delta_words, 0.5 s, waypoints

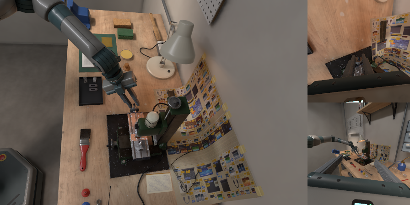R -269 479 -281, 43 7 90, 88 18 -44, 128. L 52 739 440, 49 86 -12, 87 -47 15, 26. Camera 1698, 17 84 52, 98 -19 0

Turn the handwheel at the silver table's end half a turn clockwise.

R right 0 tipaway 0 L up 1 tipaway 0 close 19
